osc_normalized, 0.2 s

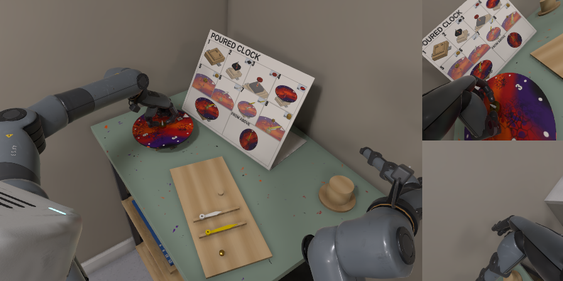R 635 -28 353, 67 73 -16, 70 -68 -21, 96, tips 17 -13 122, 29 106 123, 6 107 125, -18 107 121. L 549 637 53, -1 1 -100, -99 16 1, 9, tips 18 -28 108, 25 -63 109, 6 -44 69, -13 -41 61. Camera 129 -144 783, 46 57 -68, 77 -63 -1

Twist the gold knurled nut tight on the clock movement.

[0.000, -0.001, 0.000, 0.000, 0.000, 0.000, -1.00, 0.000, 0.000, 0.000, 0.000, 0.000, 0.000, 0.000, 0.000, 0.000, 0.000, 0.000, 0.000, 0.004, -0.009, 0.001, -0.002, 0.000, -0.219, 1.00, 0.001, -0.012, 0.001, 0.000, 0.008, -0.006, 0.000, 0.000, 0.000, 0.000, 0.000, 0.000]
